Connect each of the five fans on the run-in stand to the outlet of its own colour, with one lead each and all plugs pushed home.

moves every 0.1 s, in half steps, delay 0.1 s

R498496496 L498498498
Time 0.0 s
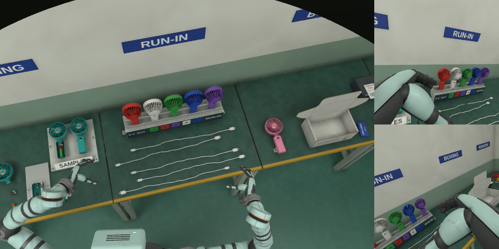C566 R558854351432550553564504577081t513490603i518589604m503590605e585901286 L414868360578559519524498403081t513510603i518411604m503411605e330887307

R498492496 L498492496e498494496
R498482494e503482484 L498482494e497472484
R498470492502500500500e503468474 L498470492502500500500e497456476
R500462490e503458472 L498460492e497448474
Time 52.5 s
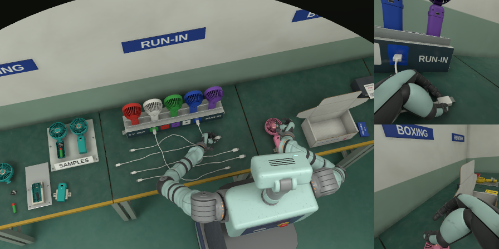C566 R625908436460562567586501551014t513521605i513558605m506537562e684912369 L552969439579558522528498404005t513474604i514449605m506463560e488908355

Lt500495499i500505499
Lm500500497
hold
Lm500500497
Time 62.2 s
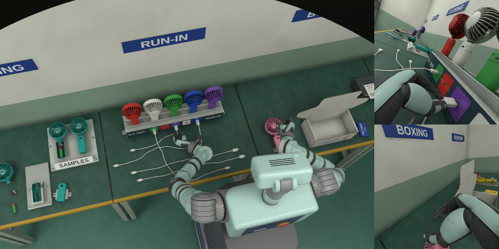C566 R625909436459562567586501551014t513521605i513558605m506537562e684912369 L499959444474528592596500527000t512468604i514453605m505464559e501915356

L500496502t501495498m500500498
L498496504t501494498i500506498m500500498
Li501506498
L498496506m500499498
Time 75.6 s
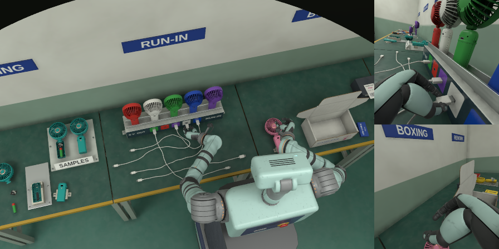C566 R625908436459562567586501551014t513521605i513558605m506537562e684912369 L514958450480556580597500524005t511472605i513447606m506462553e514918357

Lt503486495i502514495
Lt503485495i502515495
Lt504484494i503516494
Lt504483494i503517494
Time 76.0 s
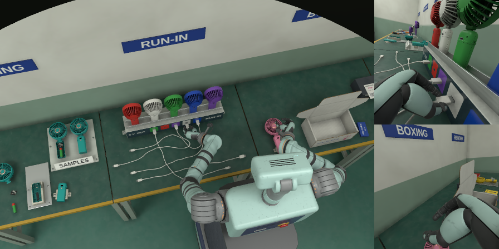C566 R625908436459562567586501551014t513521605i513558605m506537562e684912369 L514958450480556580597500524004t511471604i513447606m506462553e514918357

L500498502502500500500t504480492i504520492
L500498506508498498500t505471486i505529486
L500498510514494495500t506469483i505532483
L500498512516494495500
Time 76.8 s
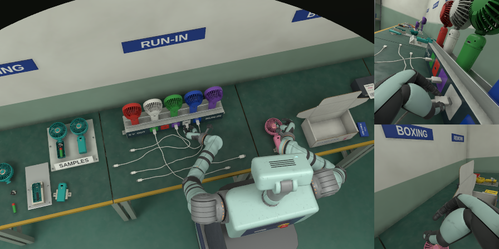C566 R625908435459562567586501551014t513521605i513558605m506537562e684912369 L514958451476544587595491530002t509469603i513447606m506462553e517917359

L495500522504496496500t510473487i506530486
L495500518502498498500
L497498514t510475488i505528487
Lt511477489i505526488
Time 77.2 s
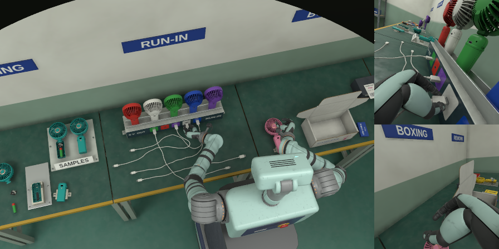C566 R625908436459562567586501551014t513521605i513558605m506537562e684912369 L514958453475542587594488533002t509469603i513446606m506462553e518916360

Lt511478490i505526489
hold
Lt510476489i505527488
Lt509477490i505525489
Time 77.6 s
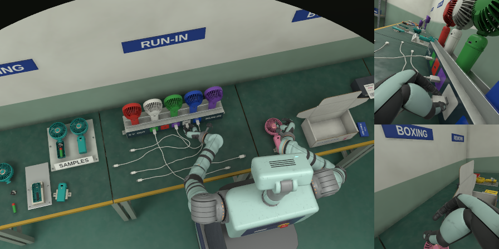C566 R625908435459562567586501551014t513521605i513558605m506537562e684912369 L514958453475542587594488533002t510469603i513446606m506462553e519916361

L498498508t504489497i502512497
L498498504t500501500i500499500
L498498500
L498498496t500501500i500499500e492498500
L498498494t501502500i500499500e492498500
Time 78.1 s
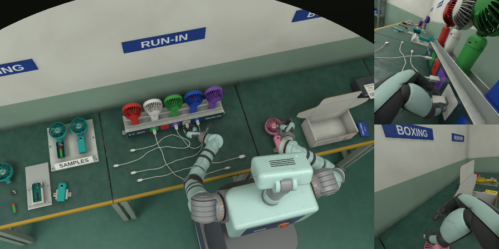C566 R625908436459562567586501551014t513521605i513558605m506537562e684912369 L514958453475542587594488533005t510471604i512444606m506462553e518917360

L498496494t500504500i500497500
L500498488504502506500t502507500i500496499m500499503
L503502482509504514500t502506500i500499499m500501506
L503506474511506518500m500502506
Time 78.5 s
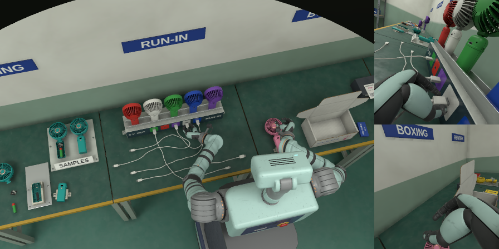C566 R625909436459562567586501551014t513521605i513558605m506537562e684912369 L514958452475540588594490532010t510475604i513442606m506462553e517917359

L503506468511506520500m500501506
L503504474509504514500t501500500i500501500m500500502
Lm500500502
L500498496t501500501m500500502
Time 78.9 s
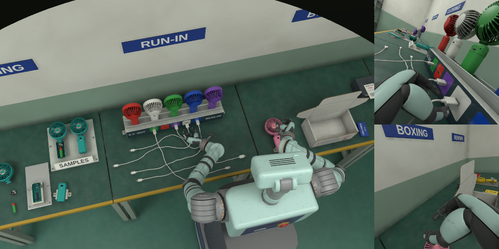C566 R625908436459562567586501551014t513521605i513558605m506537562e684912369 L515960447473530592596500528013t512479604i513442605m506464560e517919355

hold
hold
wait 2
L496498498
hold
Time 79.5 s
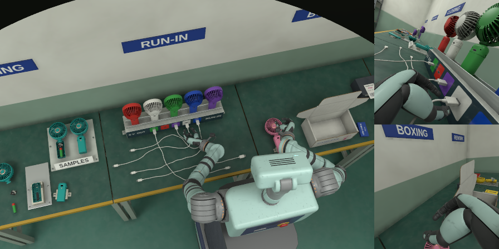C566 R625908436459562567586501551014t513521605i513558605m506537562e684912369 L515960446473529592596500528013t513479605i513442605m506464562e517919355

hold
L498496498t500498500
L496494500t500494500i500504500
L496494502
Lt500495500i500504500
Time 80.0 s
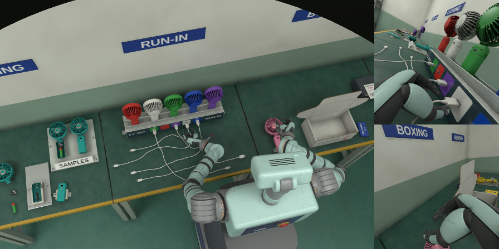C566 R625908436459562567586501551014t513521605i513558605m506537562e684912369 L514960447473529592596500528011t513477605i513443605m506464562e516919355

L498496500t500495500i500505500
L498496500t500495500
L498498500i500505500
L498498500i500501500
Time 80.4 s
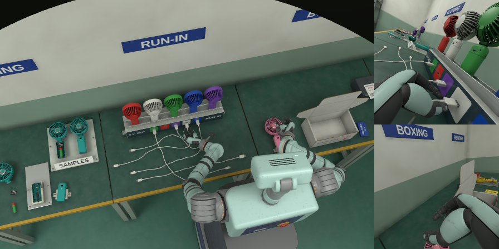C566 R625908436459562567586501551014t513521605i513558605m506537562e684912369 L514959447474529592596500528002t512471605i513448605m506464562e516919355

Lt501494498i501505499m500500499
Lt501491497i501507498m500500497
hold
L498496502m500500497
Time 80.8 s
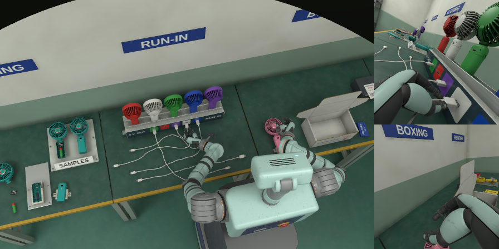C566 R625909436459562567586501551014t513521605i513558605m506537562e684912369 L514959447474529592596500528000t512467604i513452605m506464561e516919356

Lm500500497
L498496504
Lm500500497
L498496506
L500496506
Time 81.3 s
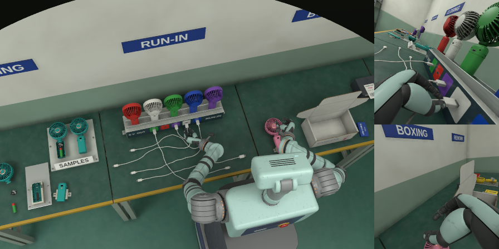C566 R625908436459562567586501551014t513521605i513558605m506537562e684912369 L514959447474529592596500528000t511466604i513452605m506464556e517919356

L500496508m500499498
L500496508
hold
hold
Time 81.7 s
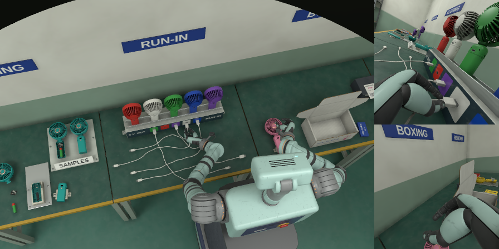C566 R625908436459562567586501551014t513521605i513558605m506537562e684912369 L514959447473529592596500528000t510466603i513451605m506462554e517919356

L500496508
hold
L500494510
L500496512
L497496514
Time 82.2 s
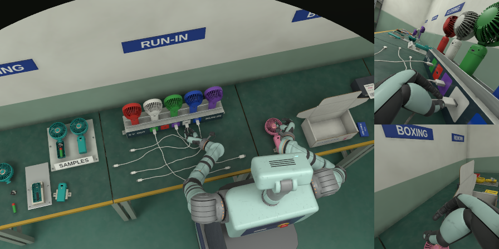C566 R625908436459562567586501551014t513521605i513558605m506537562e684912369 L514959448473530592596500528000t510465603i513450605m506462554e517919356

hold
L497496516
hold
L495496518
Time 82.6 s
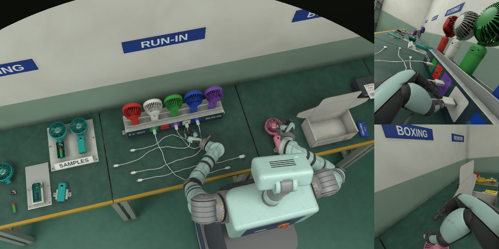C566 R625908435459562567586501551014t513521605i513558605m506537562e684912369 L514959448473530592596500528000t510464603i513450606m506462554e518918357

L495498520
hold
hold
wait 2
L497496520
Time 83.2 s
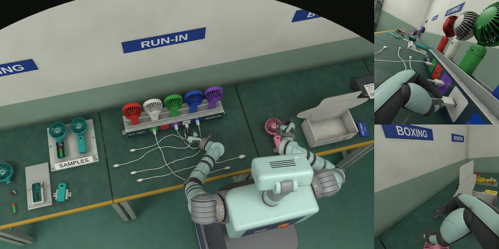C566 R625908435459562568586501551014t513521605i513558605m506537562e684912369 L514959448473530592596500528000t509463602i513449606m506462554e518918357

hold
L495498522
L495498520
hold
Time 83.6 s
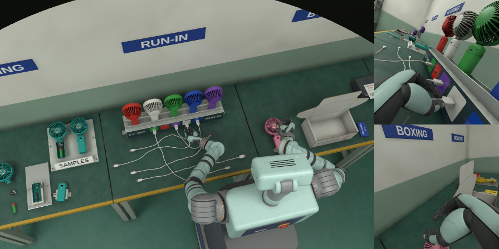C566 R625908435459562568586501551014t513521605i513558605m506537562e684912369 L515959449473529592596500528000t510464603i513449606m506463554e518918358

hold
hold
L498498506t503497500
L500496496t503501500i501504498m500500502
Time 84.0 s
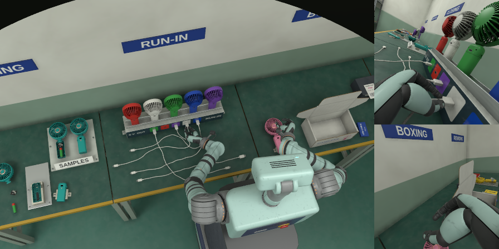C566 R625908435459562568586501551014t513521605i513558605m506537562e684912369 L515958449473529592596500528000t511465603i513450606m506463554e519918358

L500498492t502508501i500497500m500499503
L500498492t501513501i499493500m500501504
Lt500513501i499491501m500500503
L500494494t500508500i500494500
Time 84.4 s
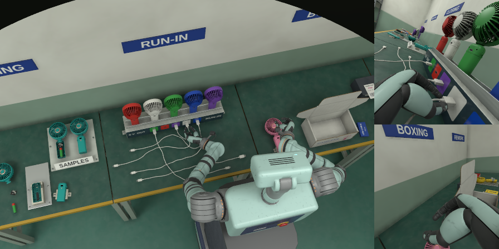C566 R625909437460562567586501551014t513521605i513558605m506537562e684912369 L515959448473530592596500528004t513471604i513448605m506462557e518919356

Li500498500m499500502
L500496496
L505486486m500500502
L509474476500502500500m500500502e479508477
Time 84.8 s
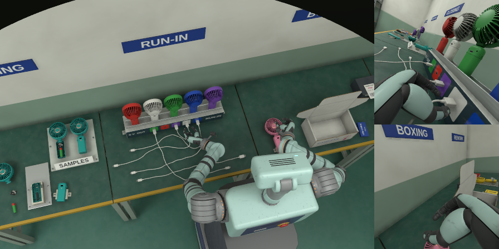C566 R625909436459562567586501551014t513521605i513558605m506537562e684912369 L515958447474529592596500528014t513479604i513442605m505463560e517919356

L519470471494512502500e469510469
L529474469488522504500
L535478469484526503500m500500501
L541484474482528503500
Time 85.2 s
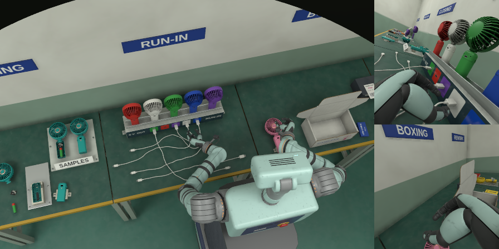C566 R625908436459562567586501551014t513521605i513558605m506537562e684912369 L520953442481534592598502519014t513479604i513442605m505463561e511921349

L543488476482530503500
L543486476482532503500
L543484476482532503500
L543486474482530503500
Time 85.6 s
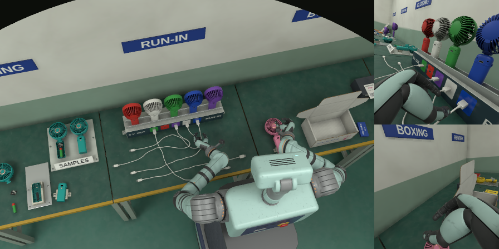C566 R625909436459562567586501551014t513521605i513558605m506537562e684912369 L531950436504549587600506493014t513479604i513442605m505463562e506923342

L543486474484530503500e474496491
L543486476484532503500
L541488476482532503500
L541488476480530503500
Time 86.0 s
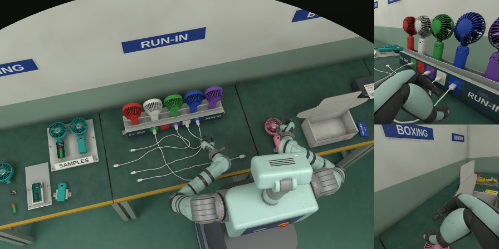C566 R625909436459562567586501551014t513521605i513558605m506537562e684912369 L541948430521560577595506469014t513479604i513442605m505463562e501922339

L541492476482530503500
L539496475482530503500
L539500473484532501500
L535502475486532499500
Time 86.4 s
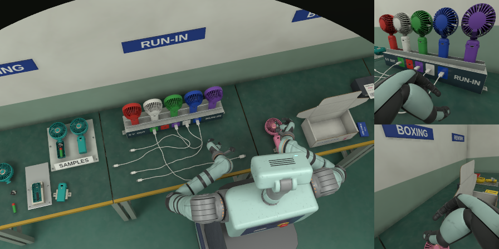C566 R625909436459562567586501551014t513521605i513558605m506537562e684912369 L550948425534570563586504450014t513479604i513442605m505463562e497920340

L531506477494532498500
L529508477500534496500
L527510475502536494500
L525512475504536494500
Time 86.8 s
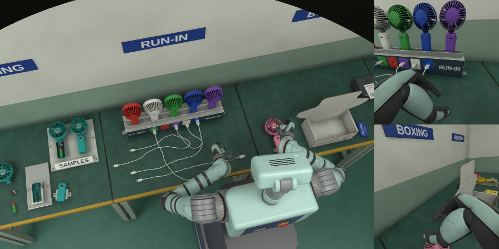C566 R625909436459562567586501551014t513521605i513558605m506537562e684912369 L559950419550573547569500427014t513479604i513442605m505463562e492918339

L525514475504536492500
L525518475504536492500
L523520475504536494500
L523520475504536494500
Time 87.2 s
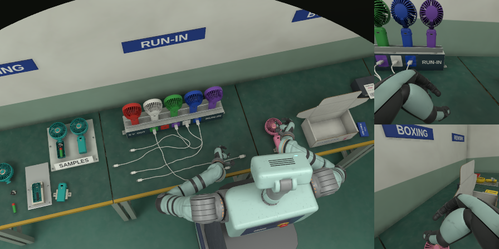C566 R625908436459562567586501551014t513521605i513558605m506537562e684912369 L564954414563569535549499413014t513479604i513442605m505463562e487915337

L523520477504534492500
L521520479502532494500
L513510484500520496500
hold
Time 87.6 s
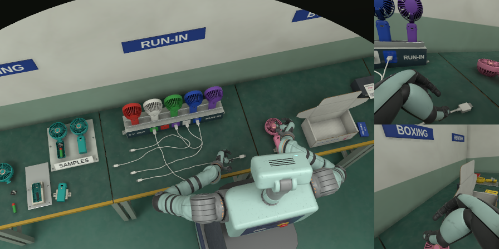C566 R625908436460562567586501551014t513521605i513558605m506537562e684912369 L570959408574565518523500403014t513479604i513442605m505463562e483913338

hold
hold
L520508505502500496500
L540518512502500492500
L546522512500500490500
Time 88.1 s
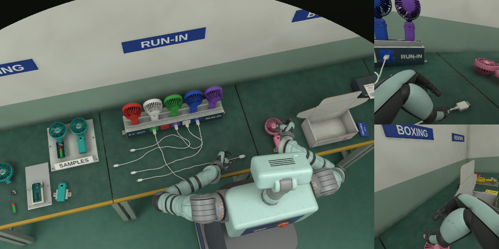C566 R625908436460562567586501551014t513521605i513558605m506537562e684912369 L572960408575563517522500403014t513479604i513442605m505463562e484913339

L544524512500498492500
L536524509500498494500
L526524505500500496500
L516520503
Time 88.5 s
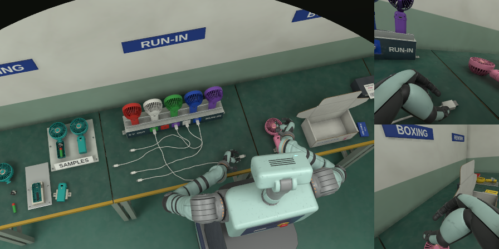C566 R625909436460562567586501551014t513521605i513558605m506537562e684912369 L581966411579559518523499403014t513479604i513442605m505463562e495919339

L508514500
L502506500
hold
L500500498
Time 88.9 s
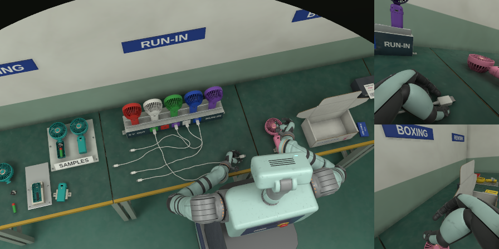C566 R625908436460562567586501551014t513521605i513558605m506537562e684912369 L584969411580558518523499403014t513479604i513443605m505463562e499921338

hold
Lt500498500i500502500
Lt500496500i500505500
hold
Lt500496500i500506500
Lt500497500i500507499
